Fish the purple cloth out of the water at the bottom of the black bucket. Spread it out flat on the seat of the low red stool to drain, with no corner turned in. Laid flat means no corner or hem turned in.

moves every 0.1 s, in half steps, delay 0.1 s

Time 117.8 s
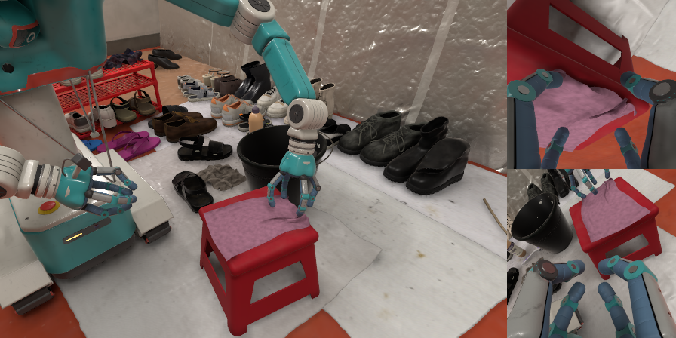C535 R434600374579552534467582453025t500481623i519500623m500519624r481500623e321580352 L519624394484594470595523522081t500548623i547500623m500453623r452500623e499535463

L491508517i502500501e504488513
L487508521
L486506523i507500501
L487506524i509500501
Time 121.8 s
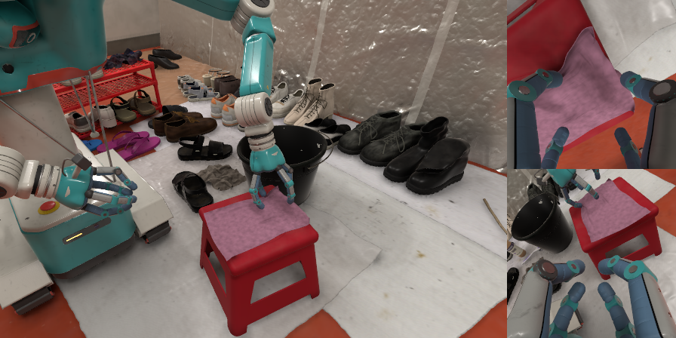C535 R434600374579552534467582453025t500481623i519500623m500519624r481500623e321580352 L510622397523594474575500566081t500548623i548500623m500453623r452500623e499533472

L499510507
L496508513
L494506517i502500501
L493506518i505500501
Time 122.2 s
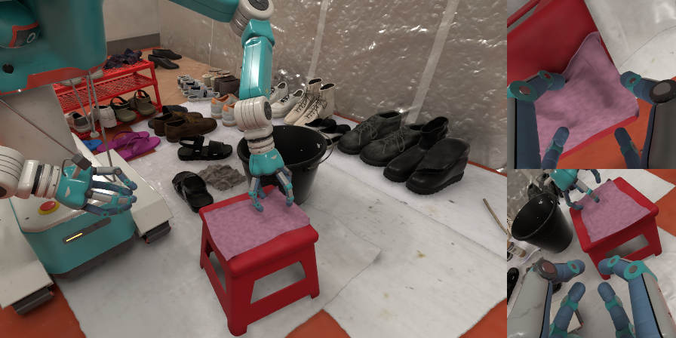C535 R434600374579552534467582453025t500481623i519500623m500519624r481500623e321580352 L509624398522594474575501566081t500548623i544500622m500453623r452500623e498534472

L494504517i507500501
L494504514i509500501
L497496508i511500501
L500486506i512500500
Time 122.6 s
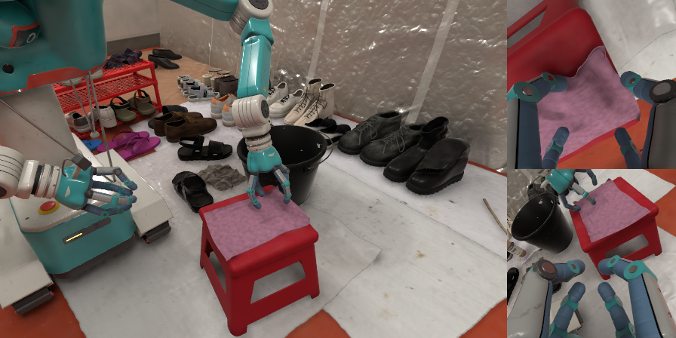C535 R434600374579552534467582453025t500481623i519500623m500519624r481500623e321580352 L508624401522594474575500566082t500548623i542500623m500453623r452500623e498533474

L501472504i511500500
L501462507i502500499
L503456523i497500500
L503456540i495500500
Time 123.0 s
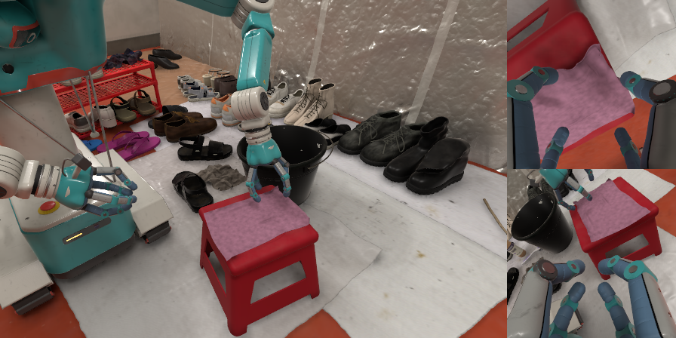C535 R434600374579552534467582453025t500481623i519500623m500519624r481500623e321580352 L508619402523594474575500566082t500548623i553500623m500453623r452500623e499529477

L502466548
L501480544
L501490527
hold
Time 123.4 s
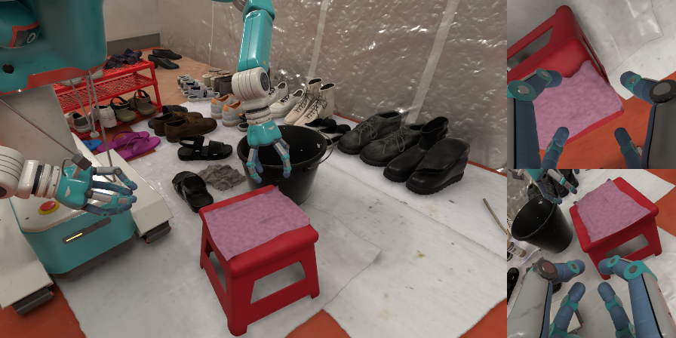C535 R434600374579552534467582453025t500481623i519500623m500519624r481500623e321580352 L508611411523594474575500566081t500548623i548500623m500453623r452500623e499520484

hold
L501500501
L499500504500498500500
L490502513504492499500
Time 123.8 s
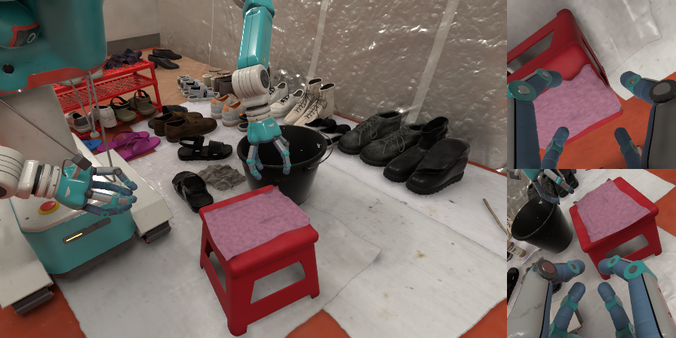C535 R434600374579552534467582453025t500481623i519500623m500519624r481500623e321580352 L508611412522594474575500566081t500548623i548500623m500453623r452500623e499519485

L479504524507484496500
L463508537510476493500
L454510548513470493500
L453510549513466493500
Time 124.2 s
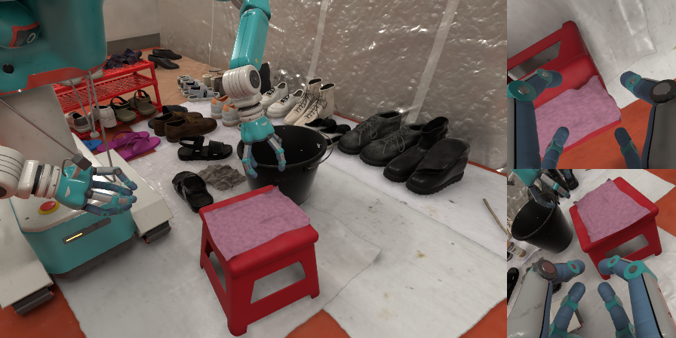C535 R434600374579552534467582453025t500481623i519500623m500519624r481500623e321580352 L504612417528594482567495574081t500548623i548500623m500453623r452500623e498521487

L453510549513466490500
L453512549513466490500e490534496
L452512551514466492500
L452512548514468492500
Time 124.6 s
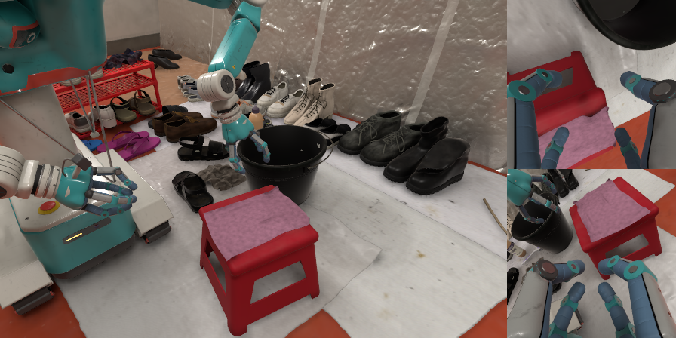C535 R434600374579552534467582453025t500481623i519500623m500519624r481500623e321580352 L494614428536593499545483587081t500548623i548500623m500453623r452500623e496527488

L454514548514468492500
L459518544514466492500
L463526539514466492500
L467544535511474492500
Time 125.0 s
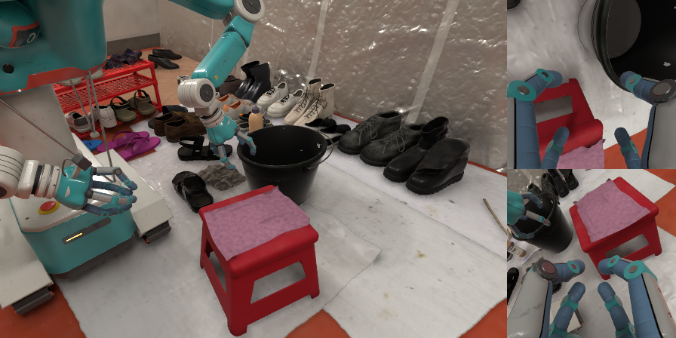C535 R434600374579552534467582453025t500481623i519500623m500519624r481500623e321580352 L484617439540590519521471593081t500548623i548500623m500453623r452500623e492536487

L471564534510484493500
L483586523509492494500
L491600511506498494500e468558473
L500606506503500494500e466554469
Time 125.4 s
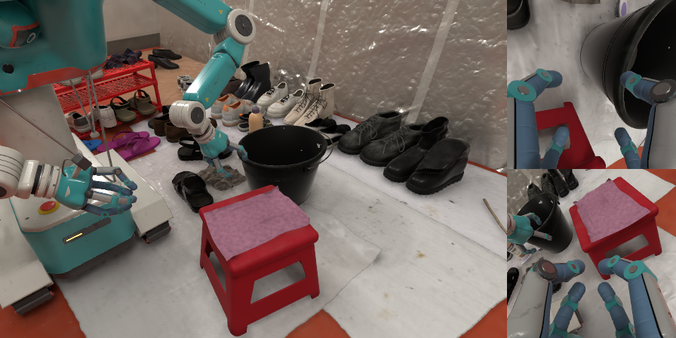C535 R434600374578552534467582453025t500481623i519500623m500519624r481500623e321580352 L478630446541585532505463593081t500548623i548500623m500453623r452500623e485548485

L506604506503502494500e463552466
L513594510506502492500
L520584514509500489500
L527576521510500487500
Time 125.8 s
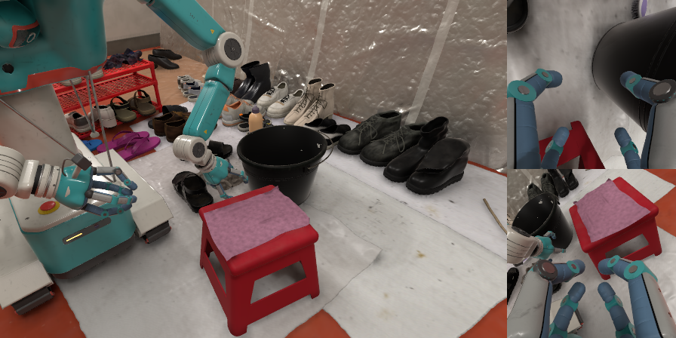C535 R434600374578552534467582453025t500481623i519500623m500519624r481500623e321580352 L480654448547581535503458591081t500548623i548500623m500453623r452500623e475563476

L530568524510500485500
L532554524507500487500
L532540524506500492500
L532522524
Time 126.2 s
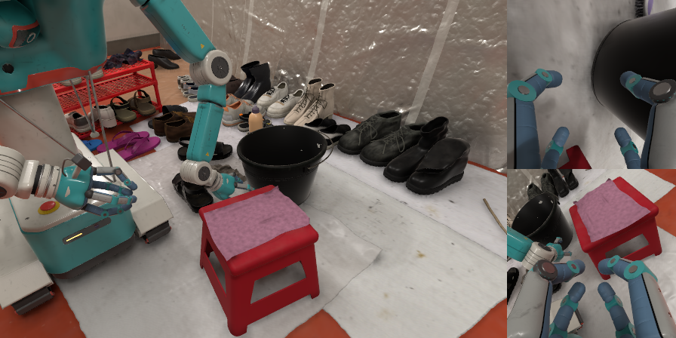C535 R434600374578552534467582453025t500481623i519500623m500519624r481500623e321580352 L486667452554574541499453588081t500548623i548500623m500453623r452500623e468568470

L530508524
L539500531
L551498537
L552498539r500500501
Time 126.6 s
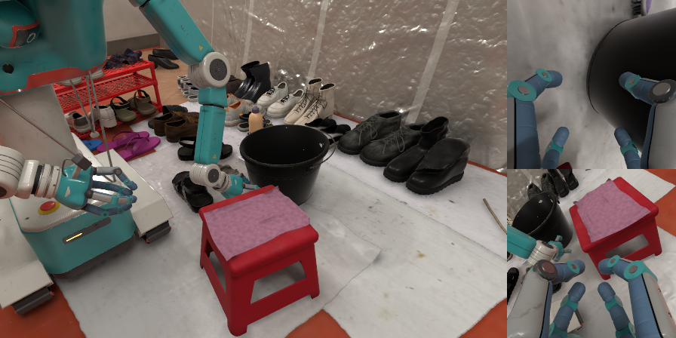C535 R434600374579552534467582453025t500481623i519500623m500519624r481500623e321580352 L492670457555573541498452587080t500547623i548500623m500453623r453500623e468568470

L552498541501500499500
L552498541t500502500r499500501
L551498540e521484510
L549500539r497500500
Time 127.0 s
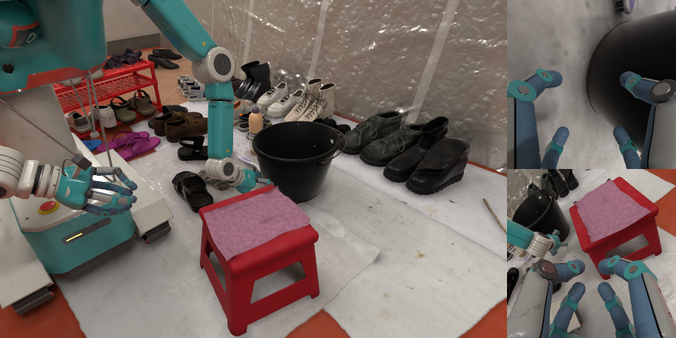C535 R434600374579552534467582453025t500481623i519500623m500519624r481500623e321580352 L503670465555572542498451587081t500547623i548500623m500453623r454500623e471566473

L552498539
L548498537r496500500
L545500534
L535500527r496500500
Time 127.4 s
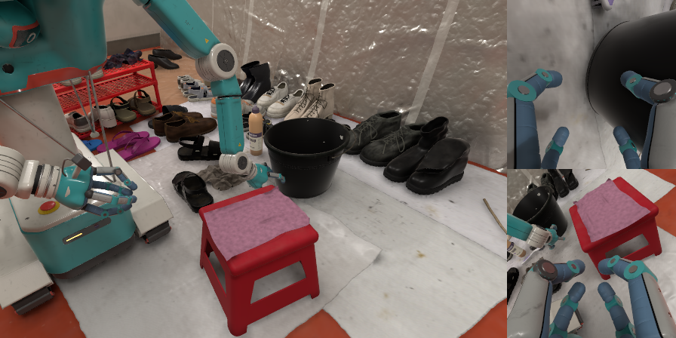C535 R434600374579552534467582453025t500481623i519500623m500519624r481500623e321580352 L512670472555572542498451587082t500548623i548500623m500453623r454500623e473564474

L524498519r496500500
L514500511t500500501r495500500
hold
hold
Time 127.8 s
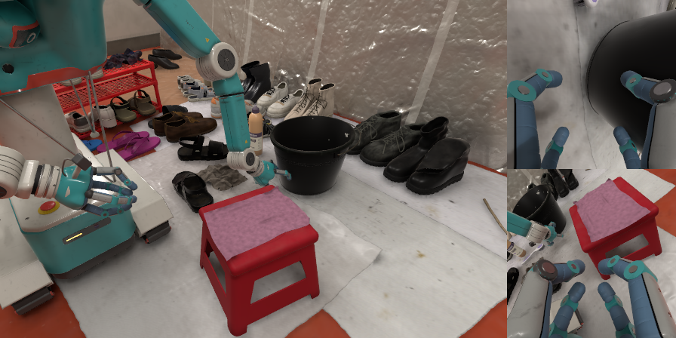C535 R434600374579552534467582453025t500481623i519500623m500519624r481500623e321580352 L517670476555572542498451587082t500548623i548500623m500453623r454500623e473564474

Lt500499500
L500498500r495500500
L489492491
L475484480
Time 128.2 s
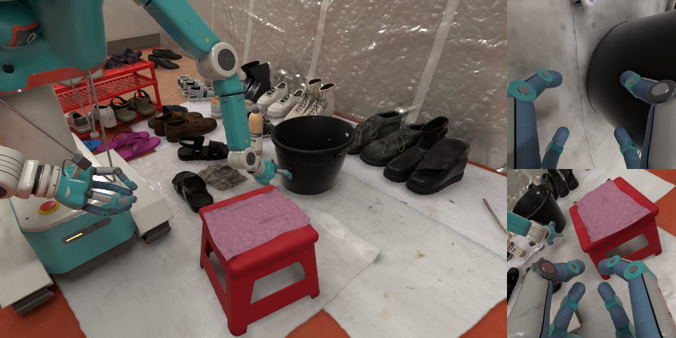C535 R434600374579552534467582453025t500481623i519500623m500519624r481500623e321580352 L517669476555572542498451587081t500548624i548500623m500453623r452500623e474564475

L458476466r501500500
L449464460r503500500
L449448463497500503500
L459434470496500504500e537452531
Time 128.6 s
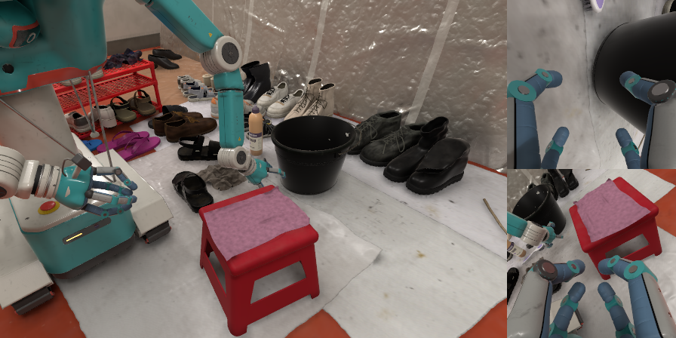C535 R434600374579552534467582453025t500481623i519500623m500519624r481500623e321580352 L509663470555572542498451587081t500547624i548500623m500453623r450500623e477560479

L470420476494500506500
L479410481494500508500r501500500
L483406486494500508500
L483406486494500508500
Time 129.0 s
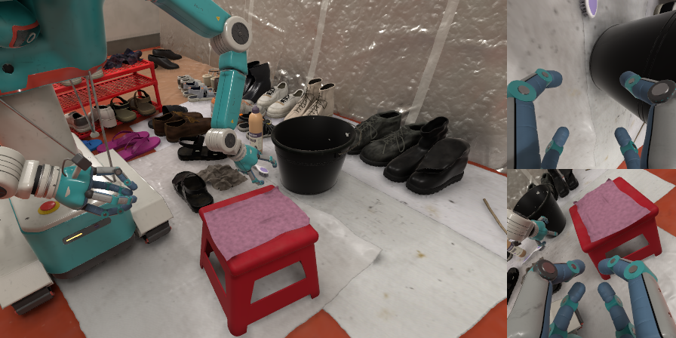C535 R434600374579552534467582453025t500481623i519500623m500519624r481500623e321580352 L502646464552576539500454589081t500547624i548500623m500453623r452500623e485548487

L483406486494500508500
L485408487494500508500
L487424490496498507500
L490444493496498504500e518452504
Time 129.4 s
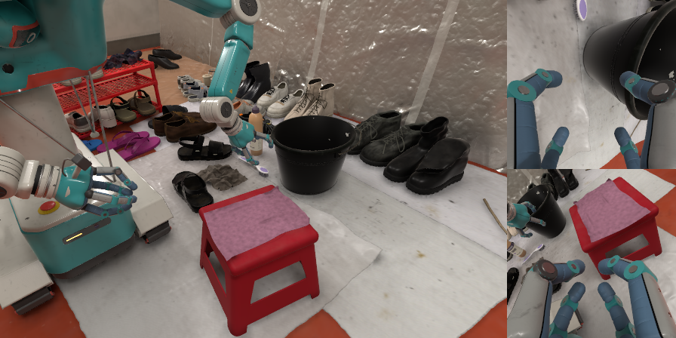C535 R434600374579552534467582453025t500481623i519500623m500519624r481500623e321580352 L498625461548580536503458591081t500547624i548500623m500453623r452500623e491533493

L494470497497500503500
hold
L500502500
hold
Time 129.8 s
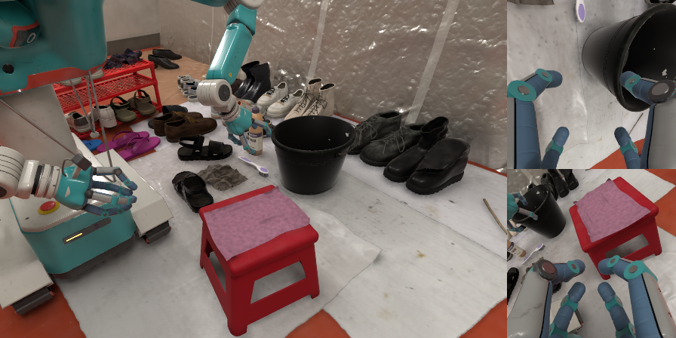C535 R434601374579552534467582453025t500481623i519500623m500519624r481500623e321580352 L497617461545582534504460591081t500547624i548500623m500453623r452500623e493526494

hold
hold
hold
hold
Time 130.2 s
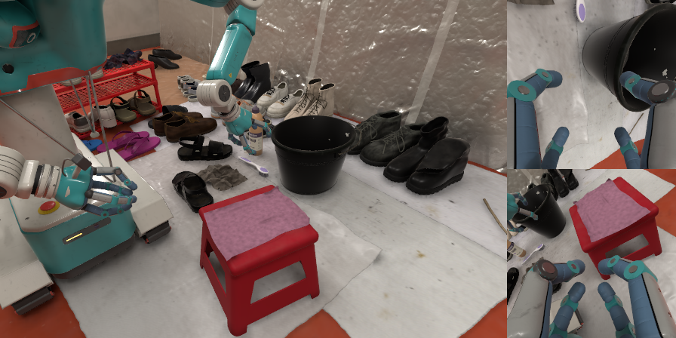C535 R434600374579552534467582453025t500481623i519500623m500519624r481500623e321580352 L497617460545582534504460591081t500547624i548500623m500453623r452500623e493526494

hold
hold
hold
hold
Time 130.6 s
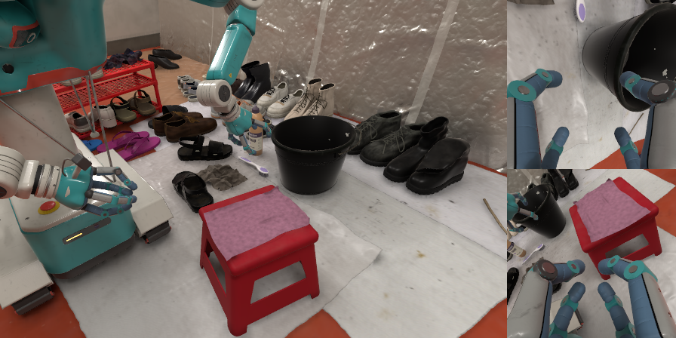C535 R434600374579552534467582453025t500481623i519500623m500519624r481500623e321580352 L497617460545582534504460591081t500547624i548500623m500453623r452500623e493526494

hold
hold
hold
hold
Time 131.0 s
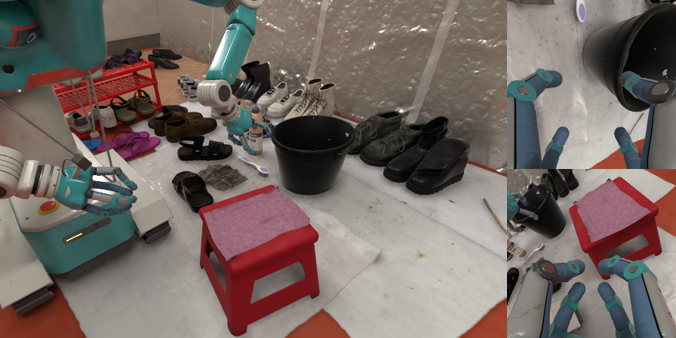C535 R434600374579552534467582453025t500481623i519500623m500519624r481500623e321580352 L497617460545582534504460591081t500547624i548500623m500453623r452500623e493526494

hold
hold
hold
hold
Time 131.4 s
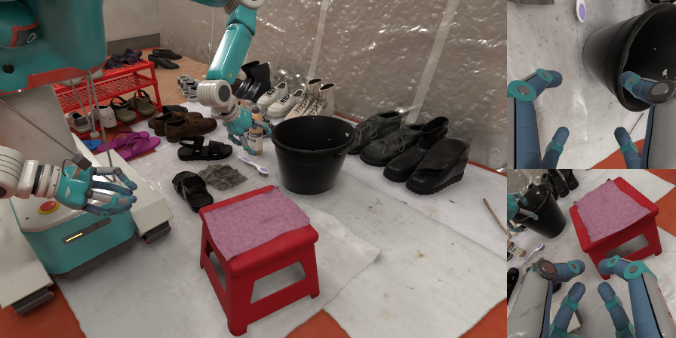C535 R434600374579552534467582453025t500481623i519500623m500519624r481500623e321580352 L497617460545582534504460591081t500547624i548500623m500453623r452500623e493526494

done
